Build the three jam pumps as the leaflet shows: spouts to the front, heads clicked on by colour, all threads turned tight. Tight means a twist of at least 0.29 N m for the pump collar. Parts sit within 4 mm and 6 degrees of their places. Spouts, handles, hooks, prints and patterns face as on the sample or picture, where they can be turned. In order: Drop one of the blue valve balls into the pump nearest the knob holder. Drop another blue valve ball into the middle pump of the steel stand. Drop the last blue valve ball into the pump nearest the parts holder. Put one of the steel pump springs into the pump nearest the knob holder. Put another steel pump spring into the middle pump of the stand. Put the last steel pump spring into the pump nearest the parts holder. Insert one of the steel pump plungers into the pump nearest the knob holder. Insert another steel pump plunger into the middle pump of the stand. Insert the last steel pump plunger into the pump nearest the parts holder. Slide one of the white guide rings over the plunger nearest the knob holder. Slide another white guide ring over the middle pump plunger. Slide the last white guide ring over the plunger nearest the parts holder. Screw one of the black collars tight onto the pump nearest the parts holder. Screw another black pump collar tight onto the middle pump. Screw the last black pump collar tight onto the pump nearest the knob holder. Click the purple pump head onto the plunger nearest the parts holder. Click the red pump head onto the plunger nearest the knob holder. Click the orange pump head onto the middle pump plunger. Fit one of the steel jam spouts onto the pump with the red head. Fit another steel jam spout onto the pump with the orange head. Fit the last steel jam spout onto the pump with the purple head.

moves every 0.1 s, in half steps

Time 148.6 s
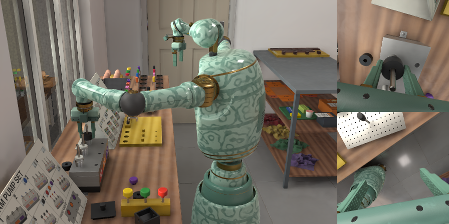C522 R514643794500600500533500594110e580615801 L413678613500600500600500500041e468620567

L500502500500610500500
L500502500500610500500
L500502500500608500500
L500502500500598500500
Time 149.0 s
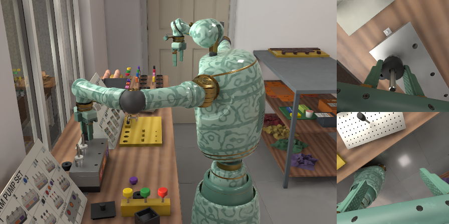C522 R514643794500600500533500594110e580615801 L413678613500600500561500421041e468618567

L500502500500578500500
L500502500499546502500
hold
hold
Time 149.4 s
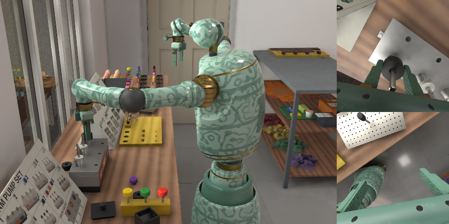C522 R514643794500600500533500594110e580615801 L413678613500600500536500407041e468617567

L500502500500502500512
hold
hold
L500498500499500502500
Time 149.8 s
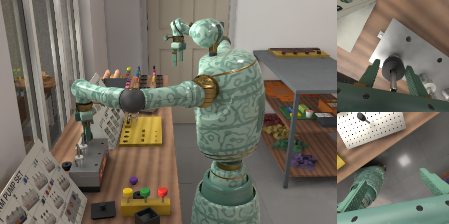C522 R514643795500600500533500594110e580615801 L413679614501600500536500407053e468617567

L501498498499492502500
L501498498500454500500
L501498498500412500500
L500500500500394500500
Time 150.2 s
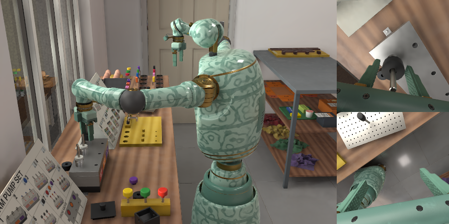C522 R514643794500600500533500594110e580615801 L413678613500600499573499432053e468618567

L502500501500392500500
L500498500500392500500
L501500498500390500500
L501500498502390501500
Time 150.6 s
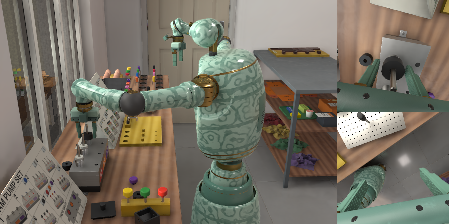C522 R514643794500600500533500594110e580615801 L413678613501600499600499509053e467620567

L503498500502392501500
L500498500500392500500e500502500
L500500500500392500500
L502498501500392500500
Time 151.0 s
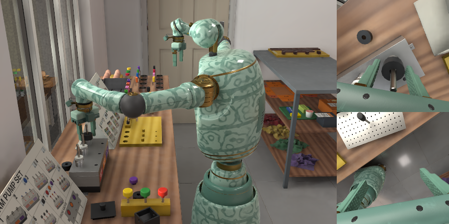C522 R514643795500600500533500594110e580615801 L413678613501600500561500579053e467622567

L503500500500390500500
L501500498500390500500
L500500500500392500500
L500498500500392500500
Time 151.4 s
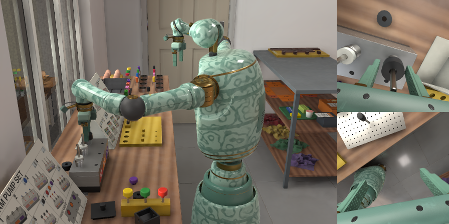C522 R514643794500600500533500594110e580615801 L413678613500600500492500600053e467625567

L502498501500392500500
L503500500500392500500
L501500498500392500500
L501498498500390500500
